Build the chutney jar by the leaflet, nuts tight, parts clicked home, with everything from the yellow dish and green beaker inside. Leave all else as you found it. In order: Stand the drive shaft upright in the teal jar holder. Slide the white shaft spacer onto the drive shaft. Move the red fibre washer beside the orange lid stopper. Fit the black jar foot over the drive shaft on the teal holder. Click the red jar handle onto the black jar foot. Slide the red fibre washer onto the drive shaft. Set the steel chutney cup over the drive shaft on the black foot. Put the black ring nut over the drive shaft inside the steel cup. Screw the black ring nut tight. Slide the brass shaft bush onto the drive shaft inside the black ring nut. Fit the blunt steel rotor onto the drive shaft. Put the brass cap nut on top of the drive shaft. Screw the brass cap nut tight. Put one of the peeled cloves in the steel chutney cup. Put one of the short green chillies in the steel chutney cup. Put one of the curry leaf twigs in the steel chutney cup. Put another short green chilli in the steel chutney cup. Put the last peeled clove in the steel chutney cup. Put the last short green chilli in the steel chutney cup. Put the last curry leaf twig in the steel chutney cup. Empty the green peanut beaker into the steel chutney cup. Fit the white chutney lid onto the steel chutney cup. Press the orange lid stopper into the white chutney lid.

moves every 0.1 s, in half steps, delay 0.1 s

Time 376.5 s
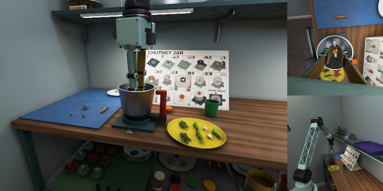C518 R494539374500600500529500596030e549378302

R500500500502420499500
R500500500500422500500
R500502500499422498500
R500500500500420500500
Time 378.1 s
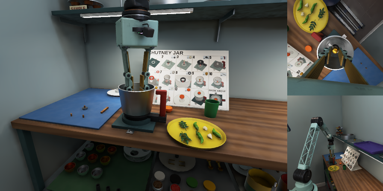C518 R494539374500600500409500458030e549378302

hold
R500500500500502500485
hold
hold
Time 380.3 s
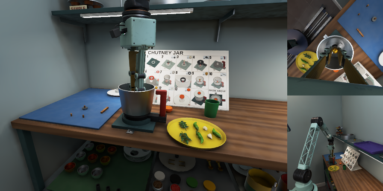C518 R494539374500600500474500596025e549378302

R500500500500580500500
R500500500500578500500
R500500500500578500500
R500500500500580500500
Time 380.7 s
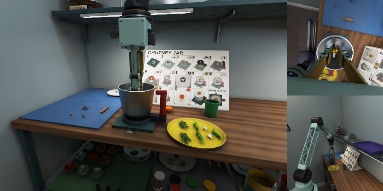C518 R494539374500600500533500595025e549378302

R500500500500580500500
R501500502500578500500
R501500502500578500500
R500500500500580500500
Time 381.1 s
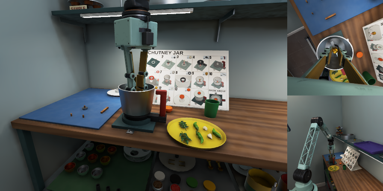C518 R494539374500600500580500559025e549378303

R500500500500580500500
R501500502500580500500
R501500502500580500500
R501500502500580500500
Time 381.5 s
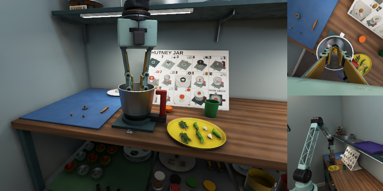C518 R494539374500600500599500510025e549378303

R501500502500578500500
R501500502500578500500
R501500502500580500500
R501500502500580500500
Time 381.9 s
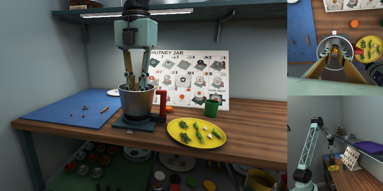C518 R494539374500600500588500452025e549378303

R501500502502578499500
R501500502502578499500
R501500502501580502500
R501500502501580502500
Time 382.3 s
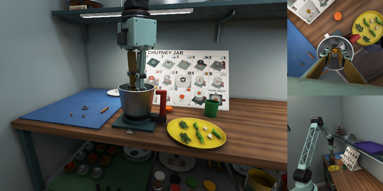C518 R494539374500600500538500408025e549378303

R501502502500580500500
R501502502500580500500
R503502501502578499500
R502502499502578499500
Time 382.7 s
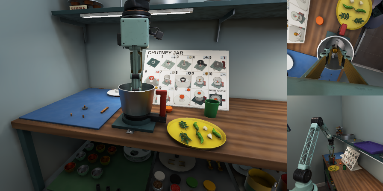C518 R494539374500600500486500401025e549378303

R500502500500580500500
R501502502500574500500
R501502502500546500500
hold
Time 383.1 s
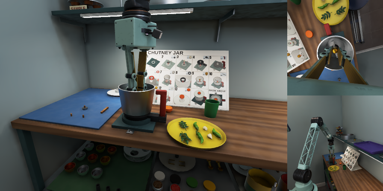C518 R494539374500600500436500423025e549378303

hold
hold
R500500500500500500510
R500500500500500500506
hold
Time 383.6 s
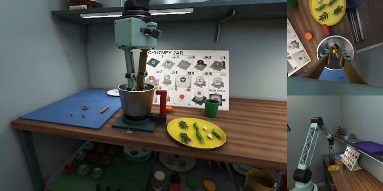C518 R494539374500600500434500425025e549378303

hold
hold
hold
R500500500500480500500
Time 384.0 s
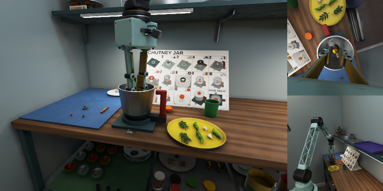C518 R494539374500600500434500425031e549378303

R500500500502448499500
R500500500502426499500
R500500500500418500500
R500500500500418500500
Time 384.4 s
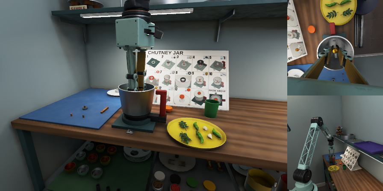C518 R494539374500600501462501407031e549378302

R500500500500420500500
R500500500500420500500
R501502502500418500500
R500500500500420500500
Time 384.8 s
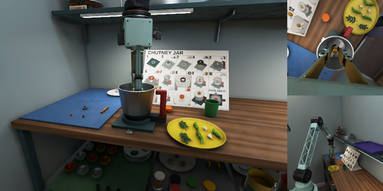C518 R494539374500600500523501403031e549378302

R500500500499420498500
R500500500499420498500
R500500500500420500500
R502500499500418500500
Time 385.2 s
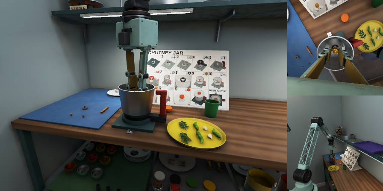C518 R494539374500600500580500439031e549378303

R500500500500418500500
R498500501500420500500
R500500500500422500500
R500500500500420500500
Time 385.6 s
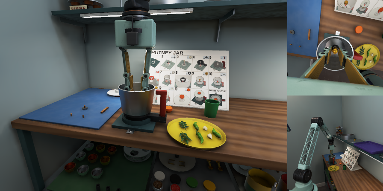C518 R494539374500600500600500496031e549378303

R500500500500418500500
R500500500500418500500
R500500500500420500500
R500500500500422500500
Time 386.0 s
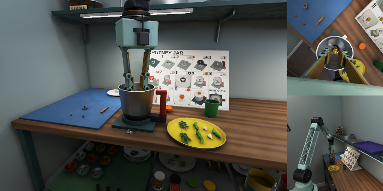C518 R494539374500600500587500549031e549378303

R500500500500420500500
R500500500500418500500
R500500500500418500500
R500500500500420500500
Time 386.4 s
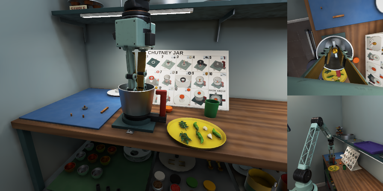C518 R494539374500600500544500590031e549378303

R500500500500422500500
R500500500500420500500
R500500500502418499500
R500500500500418500500
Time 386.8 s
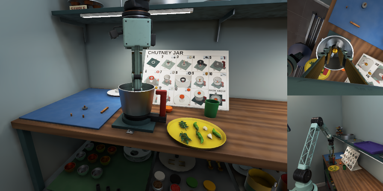C518 R494539374500600500484500599031e549378303

R500500500500420500500
R500500500500422500500
R499500498500420500500
R500500500500418500500
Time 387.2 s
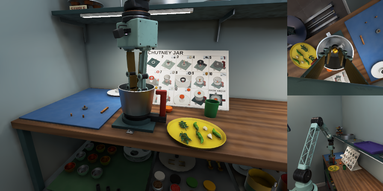C518 R494539374500600500430500572031e549378303

R500500500500418500500
R500500500500420500500
R500500500500422500500
R500500500500420500500
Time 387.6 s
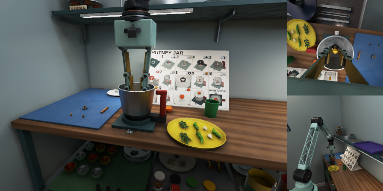C518 R494539374500600500401500511031e549378303

R500500500500418500500
R500500500500430500500
R500500500500462500500
hold
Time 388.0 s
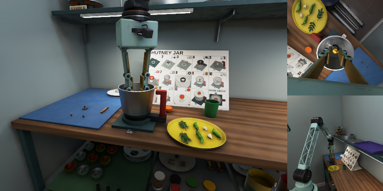C518 R494539374500600500408500461031e549378303

hold
R500500500500502500485
hold
hold
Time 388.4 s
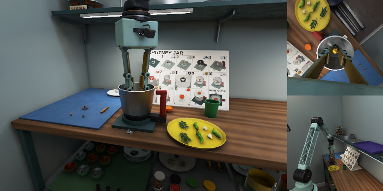C518 R494539374500600500410500457031e549378303

hold
hold
hold
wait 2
R501500502500534500500
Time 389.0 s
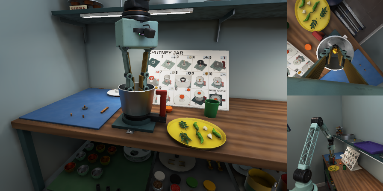C518 R494539374500600500410500457025e549378303

R501500502500570500500
R500500500501582502500
R500500500501582502500
R500500500500582500500
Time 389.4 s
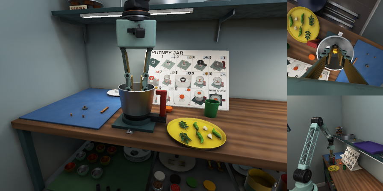C518 R494539374500600500400500504025e549378303

R501500502500582500500
R500500500500582500500
R500500500500582500500
R500500500500584500500
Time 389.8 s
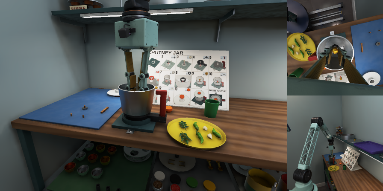C518 R494539374500600500422500562025e549378303

R500500500500584500500
R500500500500582500500
R500500500500582500500
R500500500500582500500
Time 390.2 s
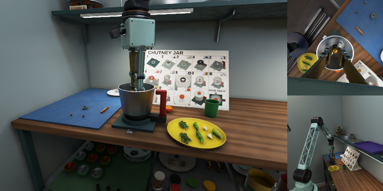C518 R494539374500600500481500598025e549378303

R500500500500582500500
R500500500500582500500
R500500500500582500500
R500500500500582500500
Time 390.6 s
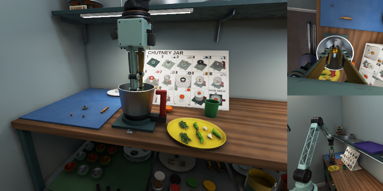C518 R494539374500600500535500594025e549378303

R500500500500582500500
R500500500500582500500
R501500502500584500500
R501500502502584499500
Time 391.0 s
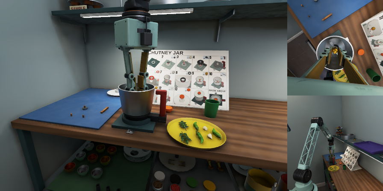C518 R494539374500600500583500556025e549378303

R500500500502582499500
R500500500502582499500
R500500500500582500500
R500500500500582500500
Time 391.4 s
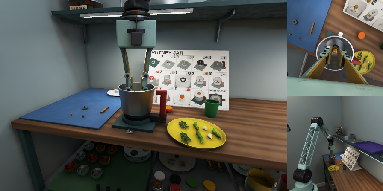C518 R494539374500600500600500496025e549378303

R500500500500582500500
R500500500500582500500
R501500502500582500500
R500500500500582500500
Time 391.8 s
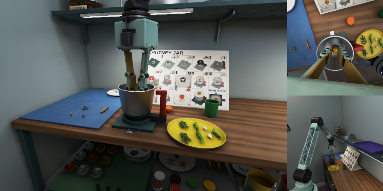C518 R494540374500600500574500433025e549378303

R500500500500582500500
R500500500500582500500
R500500500500582500500
R500502500500582500500
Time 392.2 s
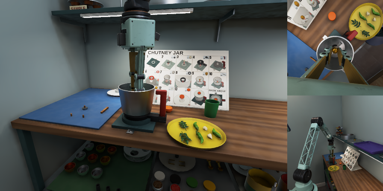C518 R494540374500600500528500404025e548378303

R500502500500582500500
R500502500500582500500
R500502500500582500500
R500502500500582500500
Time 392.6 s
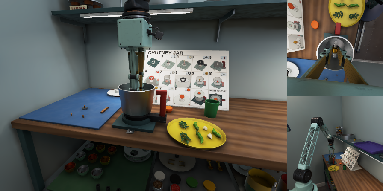C518 R494540374500600500459500409025e548378303

R500502500500564500500
R500502500500532500500
hold
hold
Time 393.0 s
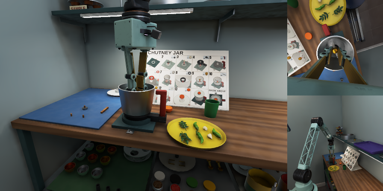C518 R494540374500600500434500425025e548378303

R500502500501498502510
R500502500501498502506
hold
hold
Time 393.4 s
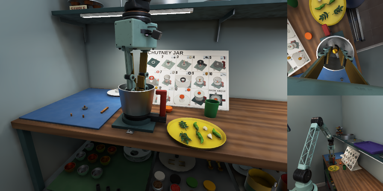C518 R494540374499600500434500424035e549378303

hold
hold
R500498500500494500500
R500498500500466500500
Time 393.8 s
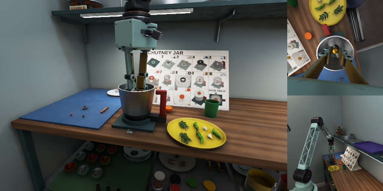C518 R494540374499600500436500423031e549378303

R500500500502436499500
R501502502502422499500
R500500500499422498500
R500500500499422498500
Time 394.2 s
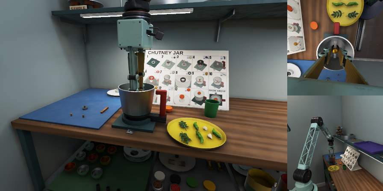C518 R494540374500600501477501403031e549378303

R500500500500420500500
R500500500500420500500
R500500500500420500500
R500500500500420500500
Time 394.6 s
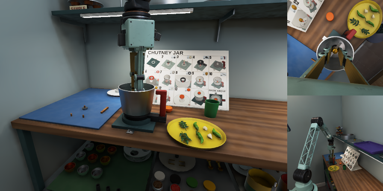C518 R494540374500600500536500407031e549378303

R500500500500420500500
R500500500500422500500
R500500500500422500500
R500500500500420500500
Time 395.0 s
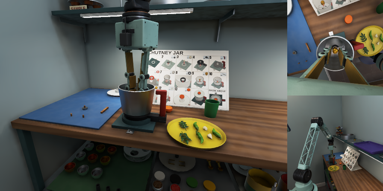C518 R494540374500600500587500450031e549378303

R500500500500420500500
R500500500500422500500
R500500500500422500500
R500500500502420499500
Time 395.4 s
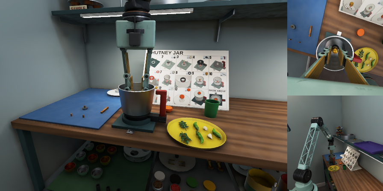C518 R494540374500600500600500501031e549378303

R500500500502420499500
R500498500500420500500
R500500500499420498500
R500500500500422500500
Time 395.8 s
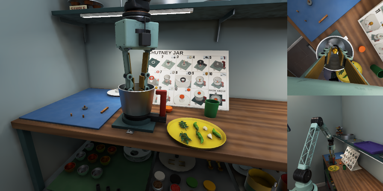C518 R494540374500600500582500558031e549378303

R500500500500422500500
R501500502500420500500
R500500500500420500500
R500500500500426500500
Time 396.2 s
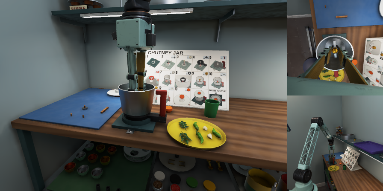C518 R494540374500600500534500594031e549378303

R500500500500454500500
hold
hold
R500500500500502500485
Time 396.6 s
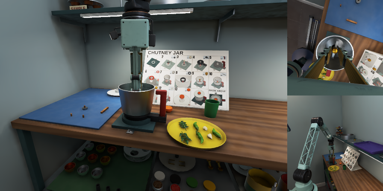C518 R494540374500600500507500600031e549378303

R500500500
hold
hold
hold
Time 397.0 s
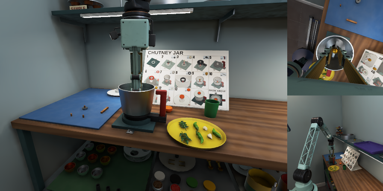C518 R494540374500600500507500600024e549378303

hold
R500500500502534499500
R500500500500566500500
R500500500500578500500
R501500502500580500500
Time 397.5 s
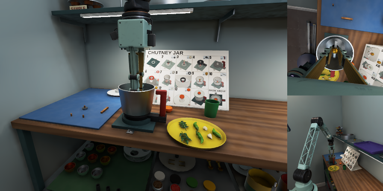C518 R494540374500600500538500592024e549378303

R500500500500580500500
R501500502500580500500
R500500500500580500500
R500500500500580500500
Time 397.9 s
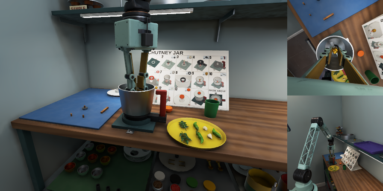C518 R494540374500600500580500560024e549378303

R501500502500578500500
R501500502500578500500
R501500502500580500500
R501500502500580500500
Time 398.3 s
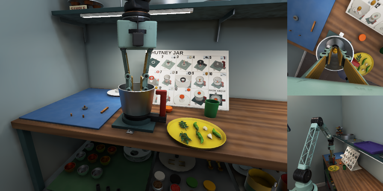C518 R494540374500600500600500504024e548378303

R501500502500580500500
R501500502500580500500
R501500502500580500500
R501500502500580500500
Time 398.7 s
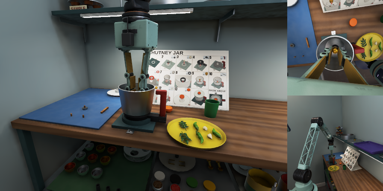C518 R494540374500600500584500446024e548378303

R501500502500580500500
R501500502500580500500
R500500500500582500500
R500500500500582500500
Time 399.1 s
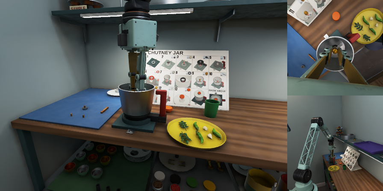C518 R495540374500600500533500405025e549378303

R498500501500580500500
R498500501500582500500
R498500501502582499500
R500500500503582501500
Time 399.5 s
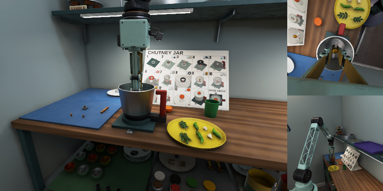C518 R494540374500600499473500404025e548378303

R500500500501578502500
R501500502500548500500
R501500502500518500500
hold
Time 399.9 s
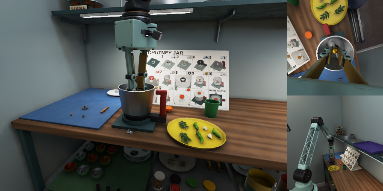C518 R494540374500600500436500423025e549378303

R500500500500500500500
hold
R500500500500500500510
R502500499500500500507
